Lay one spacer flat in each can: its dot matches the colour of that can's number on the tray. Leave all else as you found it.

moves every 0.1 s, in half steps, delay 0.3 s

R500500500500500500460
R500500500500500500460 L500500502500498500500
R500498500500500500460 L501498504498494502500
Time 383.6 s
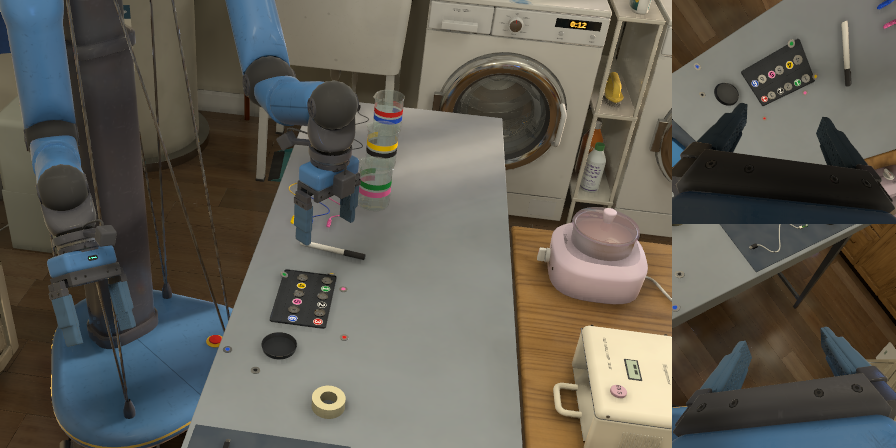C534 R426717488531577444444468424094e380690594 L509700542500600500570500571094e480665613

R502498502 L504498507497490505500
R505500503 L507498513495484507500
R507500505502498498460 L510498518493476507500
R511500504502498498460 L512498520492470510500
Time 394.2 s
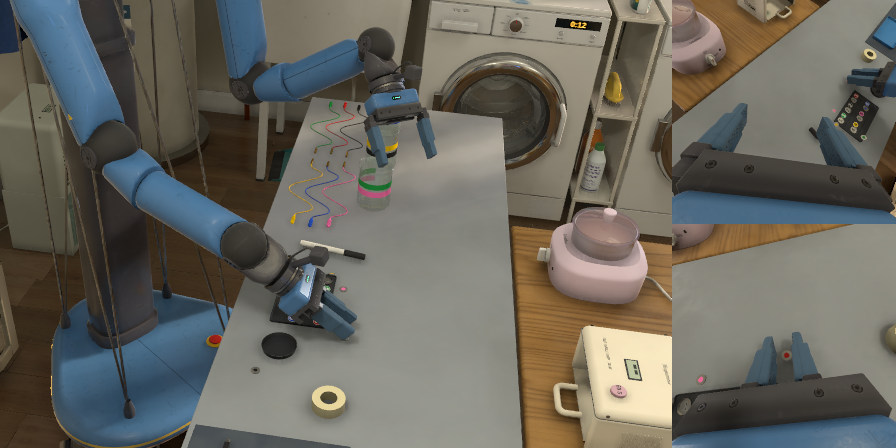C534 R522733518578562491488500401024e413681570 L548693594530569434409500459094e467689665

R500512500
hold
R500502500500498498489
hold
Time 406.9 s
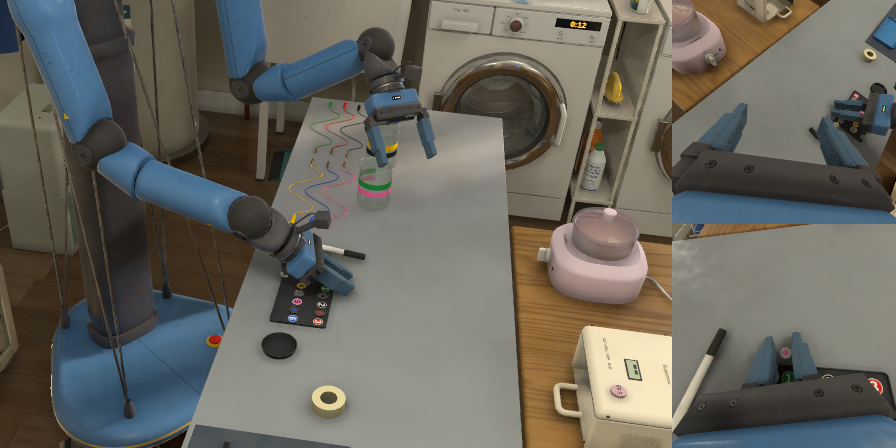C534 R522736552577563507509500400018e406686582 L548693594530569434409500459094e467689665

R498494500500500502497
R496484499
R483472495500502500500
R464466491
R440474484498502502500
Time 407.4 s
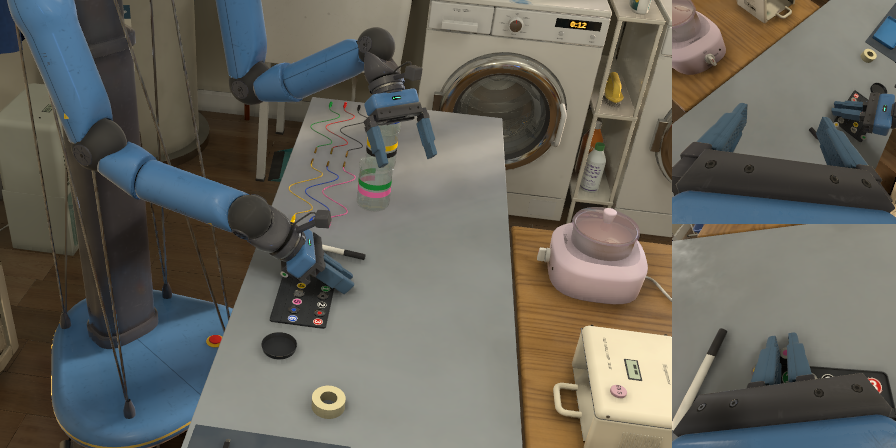C534 R522735552577564507509500400015e405686582 L548693594530569434409500459094e467690665

R424486478499504504500
R431504479500504502500
R450518485500502502500
R472524491500502502500
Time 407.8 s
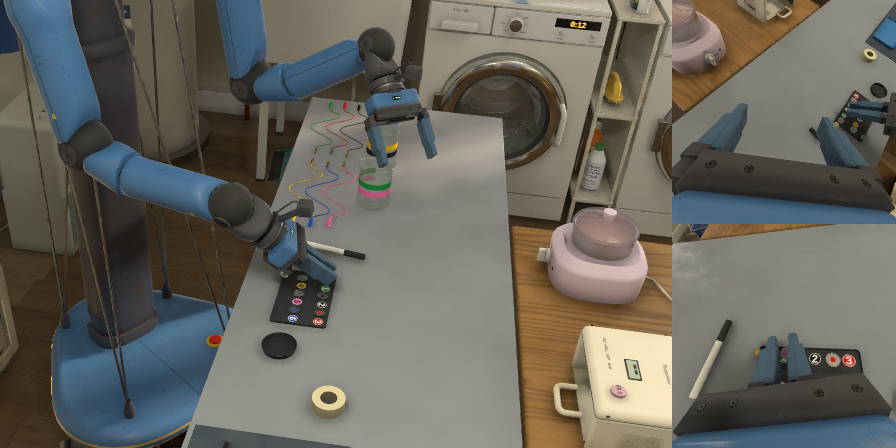C534 R509729548576565505506500400015e395689585 L548693594530569434409500459094e467690665

R489522496
R498516498
R500508500
R500502500
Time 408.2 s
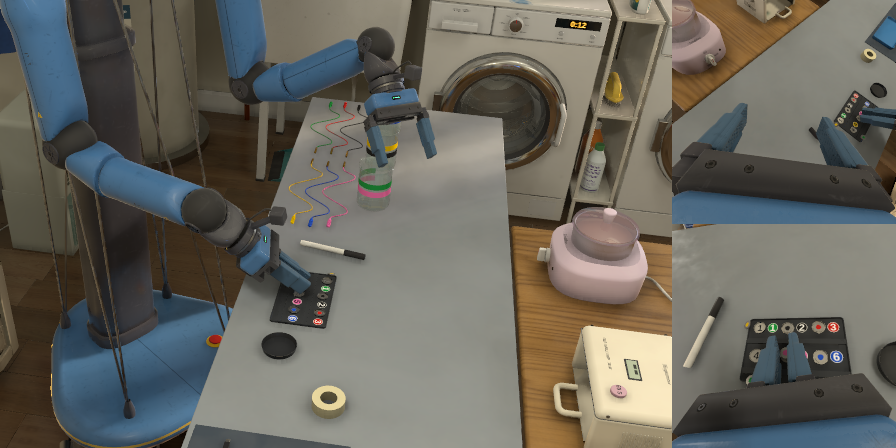C534 R502734546575566504505500400015e391690587 L548693594530569434409500459094e467689665

hold
hold
R500500500500500500509
hold
hold
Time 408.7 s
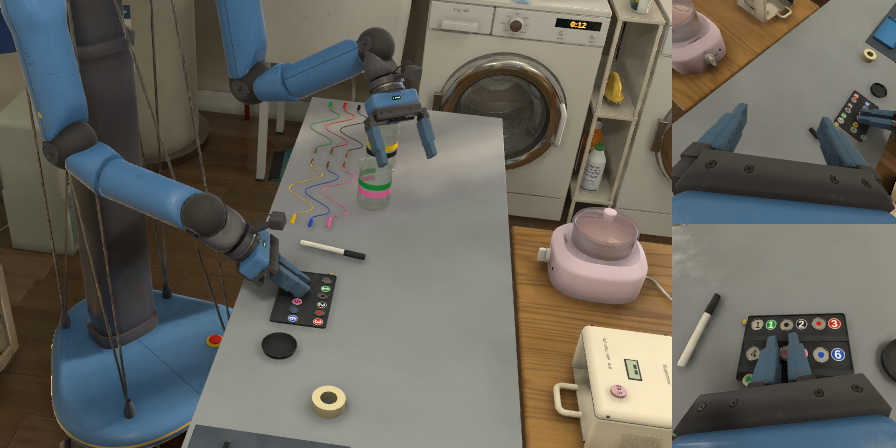C534 R502735546575566504505500400015e391689587 L548693594530569434409500459094e467689665

hold
R500496500
R500488500
R497480505500500502500
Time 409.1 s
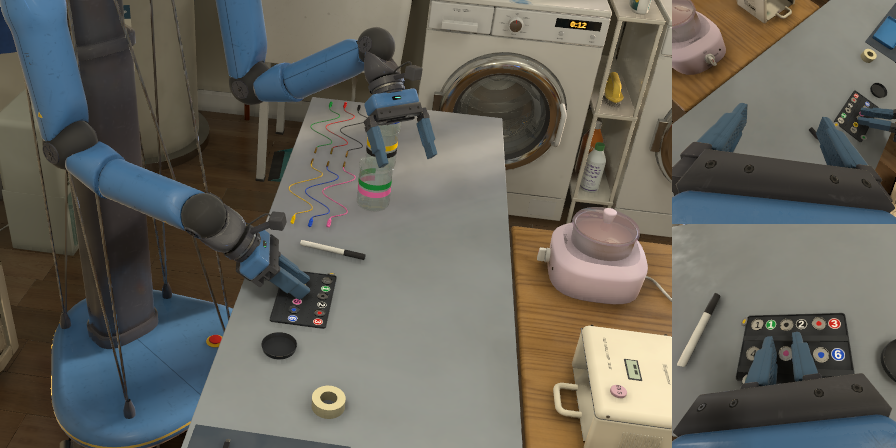C534 R502735546575566504505500400024e391689587 L548693594530569434409500459094e467689665

R493474514501500504500
R485476527502502510500
R475486546505502517500
R471496551505502517500
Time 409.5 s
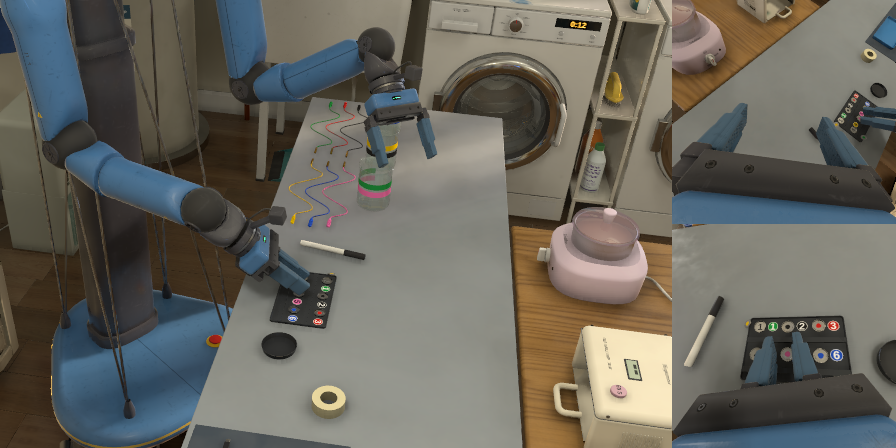C534 R501731547574567504505500400024e390690588 L548693594530569434409500459094e467689665

R476508542505502515500
R485514527502500510500
R495514513501500506500
R499510504
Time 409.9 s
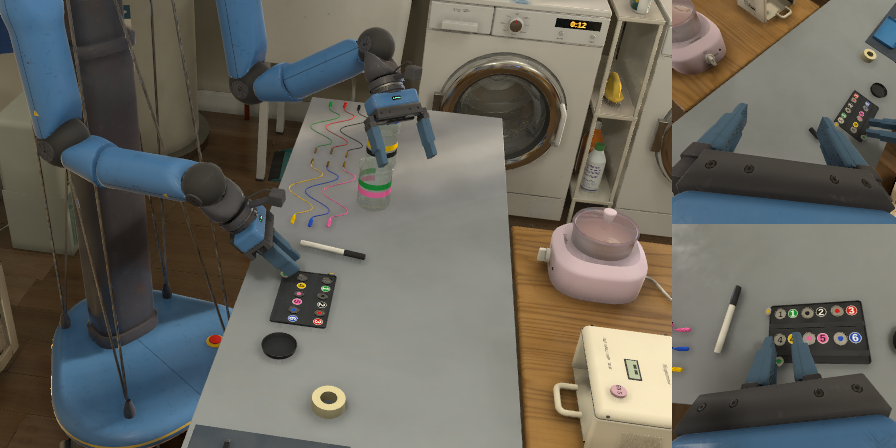C534 R495730557566575505503505400024e386690591 L548693594530569434409500459094e467689665

R500504500
hold
hold
R500508500
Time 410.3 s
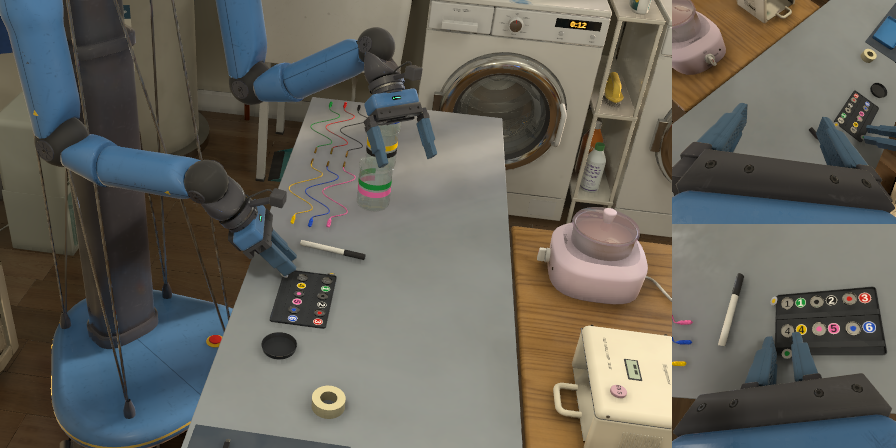C534 R495732559564577505502505400024e386690591 L548693594530569434409500459094e467689665

R500518500
R500518500
R500512500
hold
hold
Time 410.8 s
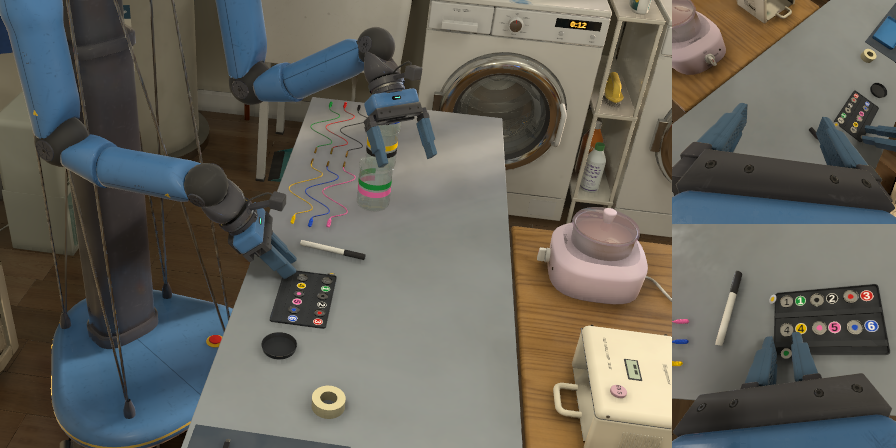C534 R495734559564577505502505400024e386690591 L548693594530569434409500459094e467689665

R498502500500500500489
hold
hold
hold
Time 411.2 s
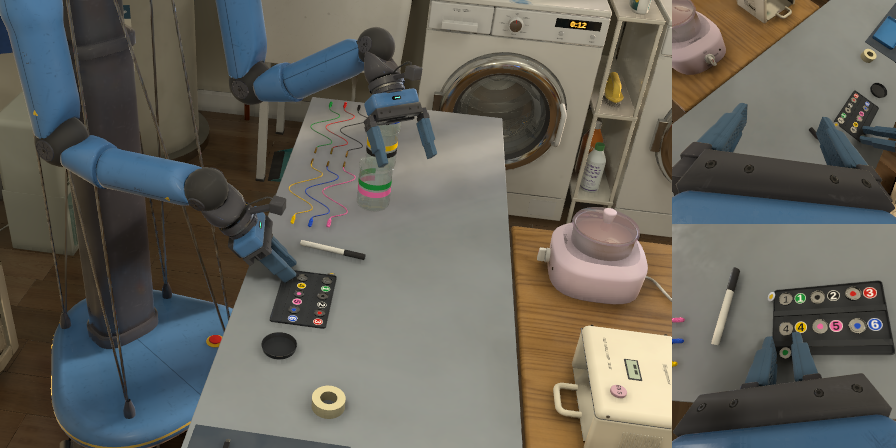C534 R495736559564577506502505400024e386690591 L548693594530569434409500459094e467689665

R500502500498500502500
R500502500
hold
R500502500500500500497
hold
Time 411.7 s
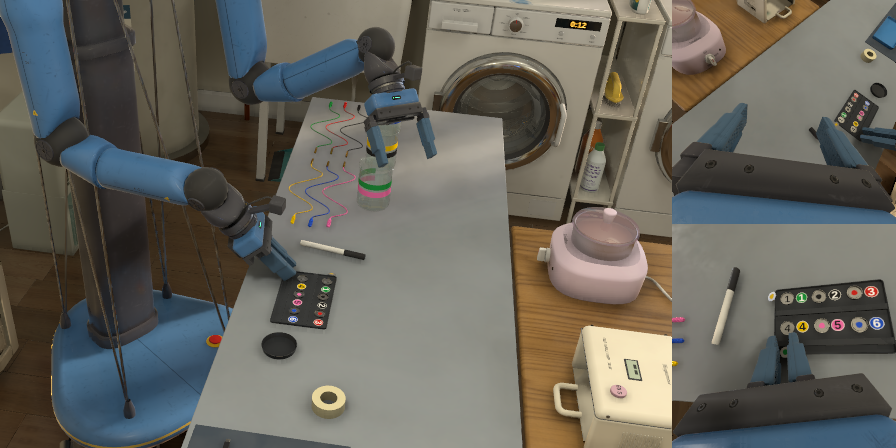C534 R495736559563577505502505400015e386690591 L548693594530569434409500459094e467689665

hold
R500492500
R504482499500500498500
R520472498498500492500
R538466495499498484500
R557474491497498476500
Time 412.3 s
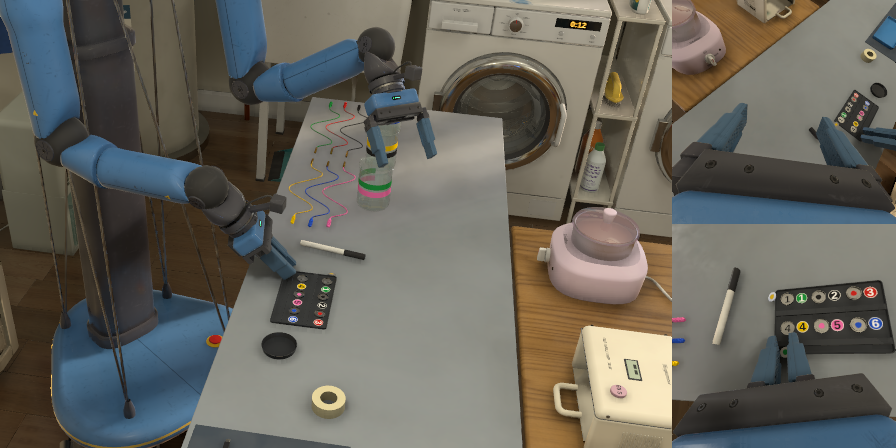C534 R495734559563577505502505400015e386690591 L548693594530569434409500459094e467690665

R569490488496498472500
R564506491497498474500
R550518494496500478500
R528524496497500486500
